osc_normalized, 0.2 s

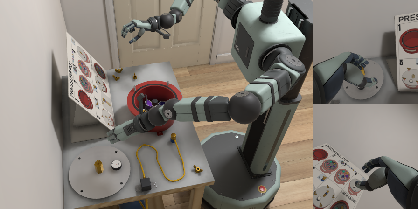R 551 -250 257, 77 29 -57, 58 4 81, 35, tips 13 15 105, 20 63 105, 5 63 106, -8 34 55. L 662 180 160, 28 -57 -78, -91 -42 -2, 46, tips 12 -10 104, 17 -69 105, 3 -69 105, -10 -69 102. Base. Camera 677 952 1101, -14 -67 -73, -98 21 0

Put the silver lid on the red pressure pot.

[0.000, 0.000, 0.000, 0.000, 0.000, 0.000, 0.12, 0.000, 0.000, 0.000, 0.000, 0.000, 0.000, 0.000, 0.000, 0.000, 0.000, 0.000, 0.000, 0.170, 0.237, -0.138, -0.170, -0.080, 0.062, -0.15, 0.000, 0.000, 0.000, 0.000, 0.000, 0.000, 0.000, 0.000, 0.000, 0.000, 0.000, 0.000, 0.000, 0.000, 0.000]
